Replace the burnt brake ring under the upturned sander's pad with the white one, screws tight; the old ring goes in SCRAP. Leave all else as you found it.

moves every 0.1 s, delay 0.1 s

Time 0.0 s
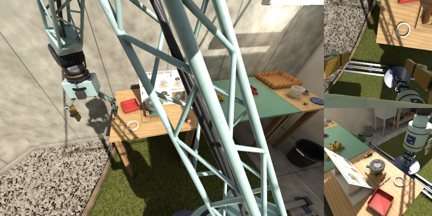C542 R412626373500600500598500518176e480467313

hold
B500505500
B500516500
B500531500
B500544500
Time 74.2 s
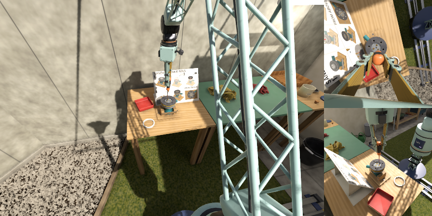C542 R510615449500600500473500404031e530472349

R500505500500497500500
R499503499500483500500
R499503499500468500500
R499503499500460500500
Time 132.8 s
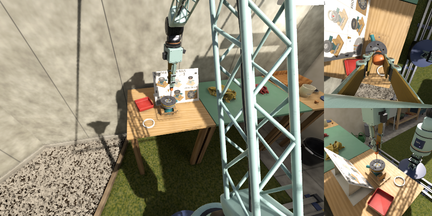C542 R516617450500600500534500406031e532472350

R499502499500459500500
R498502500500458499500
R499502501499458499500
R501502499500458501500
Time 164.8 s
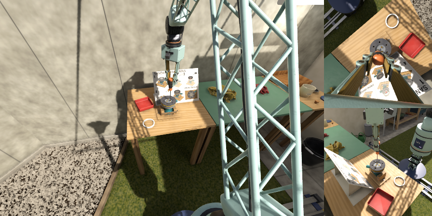C542 R516616450500600500414500550031e533472349

R500501501500462500500
R500497500500477500500
R500493500500495500500
R500492499501518500500
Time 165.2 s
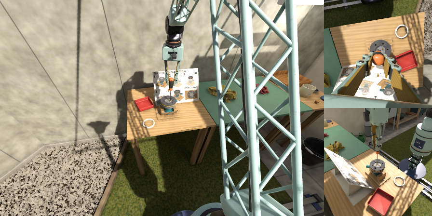C542 R516616449500600499401500510031e533472349

R499496500501534500500
R499500501500540500500
R500500500500540500500
R500500500500540500500
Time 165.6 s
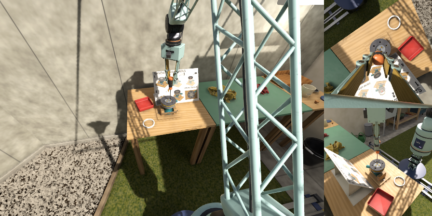C542 R516614449500600500417500555031e533471348

R500500500500541500500
R500499500500541500500
R500499500500540500500
R500499500500540500500
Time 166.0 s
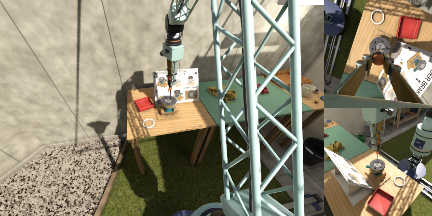C542 R516614449500600500463500593031e533471348

R500500501500541500500
R500500500500541500500
R500500500500541500500
R500500500500541500500
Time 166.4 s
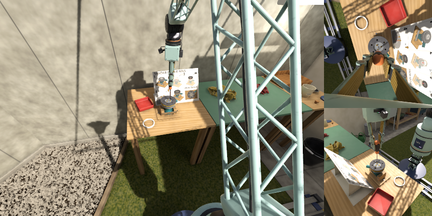C542 R516614449500600500523500597031e533471348

R500500500500541500500
R500500500500541500500
R500500500500541500500
R500500500500541500500
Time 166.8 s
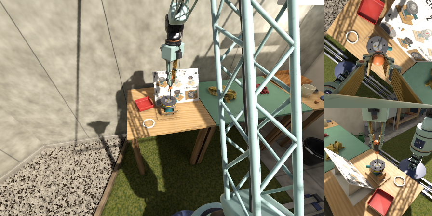C542 R516614450500600500575500566031e532471348

R500500500500541500500
R500499500500541500500
R501500500500541500500
R501500500500541500500
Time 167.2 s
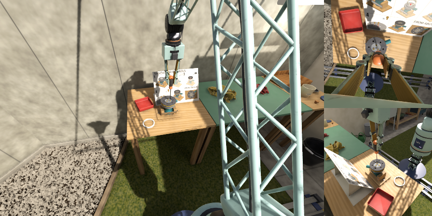C542 R516614450500600500599500511031e532471348

R502500500500541501500
R500499500500541500500
R500499500500541500500
R500500499500541500500
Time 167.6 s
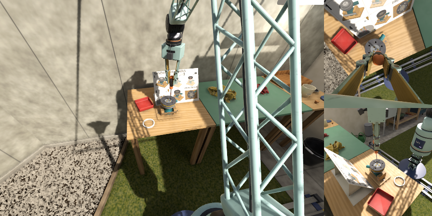C542 R516614450500600500588500452031e533471348

R500500499500540500500
R499500500500540500500
R500500500500541500500
R500500500500542500500
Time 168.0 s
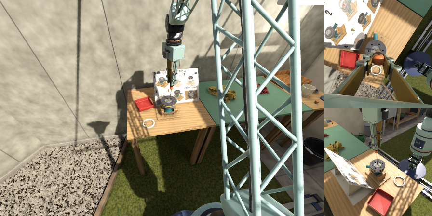C542 R516614449500600500545500411031e533471348

R500499500500541500500
R500499500500541500500
R500500500500536500500
R500500500500521500500
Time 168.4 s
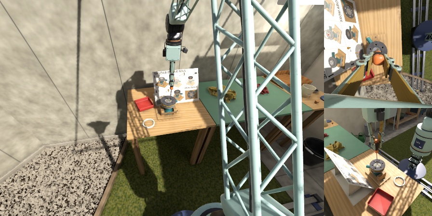C542 R516614449500600500485500401031e533471348

hold
hold
R500503499
R500506499
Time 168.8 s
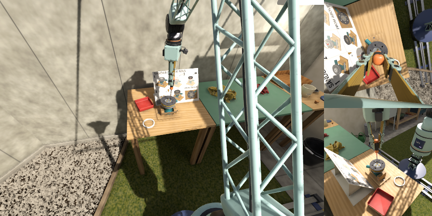C542 R516614449500600500474500403031e533471349

R500507500
R500504501500498500500
R499503500500484500500
R499503500500468500500
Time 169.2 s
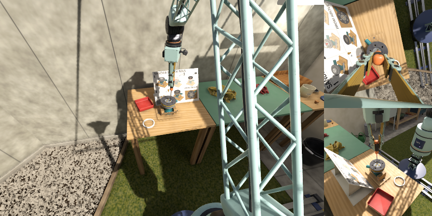C542 R516616449500600500477500403031e533472349

R499502500500460500500
R501502500500458501500
R501502500500458501500
R501502500500458501500
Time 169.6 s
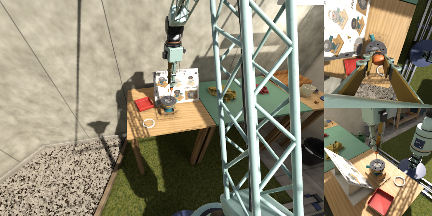C542 R516616449500600500535500406031e532472349

R499502500500459500500
R498502500500459499500
R499502500500458500500
R499502500500458500500
